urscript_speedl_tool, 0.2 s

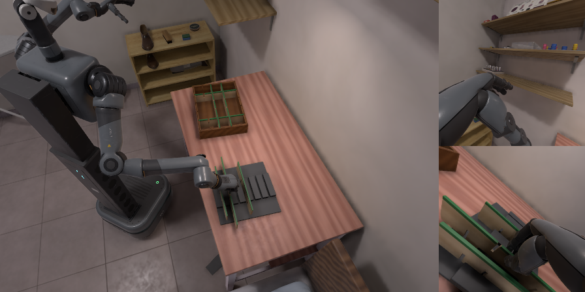R 27 1115 537, 6 100 0, 96 -6 28, 1, tips 17 36 123, 24 55 124, 6 53 124, -13 40 66. L -472 689 1324, 84 54 5, -19 38 -91, 96, tips 17 13 122, 29 -106 123, 6 -107 125, -18 -107 121. Base. Camera 1187, -1 82 57, 100 2 0

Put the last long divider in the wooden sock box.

speedl(in_tool([0.000, 0.001, -0.025, 0.00, 0.00, 0.00]), a=5) # right
rq_move(255) # right
set_thumb([0.010, 0.076, -0.045]) # right
set_index([-0.002, -0.043, -0.020]) # right
set_middle([0.000, -0.038, -0.023]) # right
set_ring([0.000, 0.000, -0.005]) # right
speedl(in_tool([0.000, 0.000, 0.000, 0.00, 0.00, 0.00]), a=5) # left
rq_move(0) # left
set_thumb([0.000, 0.000, 0.000]) # left
set_index([0.000, 0.000, 0.000]) # left
set_middle([0.000, 0.000, 0.000]) # left
set_ring([0.000, 0.000, 0.000]) # left
set_base([0.000, 0.000, 0.00])
